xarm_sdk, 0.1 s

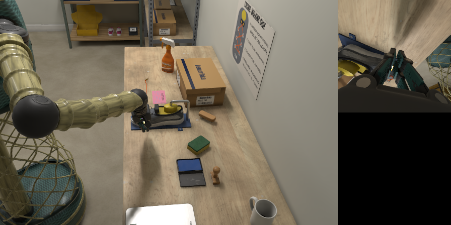R 454 -565 85, 30 19 -93, -84 53 -16, 6. Base. Camera -181 -1414 1032, 53 57 -63, 75 -66 4
arm.set_servo_cartesian([453.8, -565.2, 84.6, -170.4, 18.5, -119.1])
arm.set_gripper_position(47)
base.move(0.0, 0.0, 0.0)

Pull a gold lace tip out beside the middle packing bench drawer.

arm.set_servo_cartesian([414.6, -594.5, 99.1, -177.1, 11.6, -119.8])
arm.set_gripper_position(0)
